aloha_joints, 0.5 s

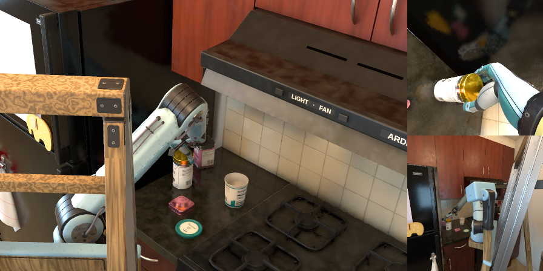R joints 69 42 43 109 45 15 -133, 763 -350 1049, 31 -25 -92, 73 68 7, 78, tips 15 2 125, 21 96 126, 4 95 125, -12 91 122, -28 92 108. Torso joints 724. Camera -928 -332 2127, 86 -5 -50, -2 -100 5
[1.212, 0.732, 0.749, 1.895, 0.790, 0.269, -2.323, 0.82, 0.015, 0.002, 0.125, 0.021, 0.096, 0.126, 0.004, 0.095, 0.125, -0.012, 0.091, 0.122, -0.028, 0.092, 0.108, 0.724]

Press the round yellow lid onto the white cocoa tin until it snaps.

[1.051, 0.704, 0.555, 1.821, 0.715, 0.396, -2.151, 0.66, 0.016, 0.020, 0.125, 0.020, 0.083, 0.128, 0.004, 0.087, 0.125, -0.012, 0.091, 0.122, -0.027, 0.093, 0.108, 0.724]
